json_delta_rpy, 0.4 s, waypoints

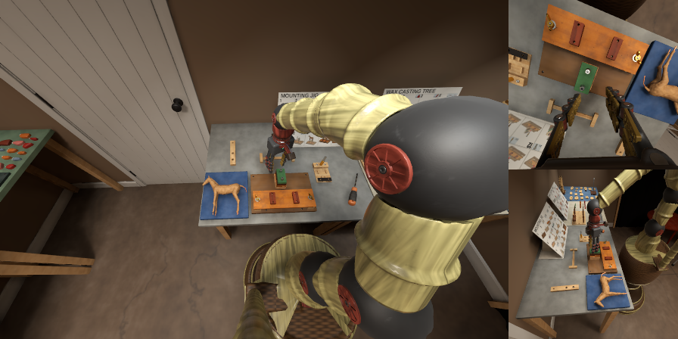R 464 90 154, 0 0 -100, -41 91 0, 54. Base. Head 0 58. Camera 41 191 802, 52 0 -85, 0 -100 0

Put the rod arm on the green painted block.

{"arm": {"position": {"x": 44.9, "y": 57.1, "z": -8.1}, "rotation": {"roll": 0.1, "pitch": -0.3, "yaw": 40.8}, "grip": 0.35}, "base": {"forward": 0.0, "left": 0.1, "turn_left": 0.0}}
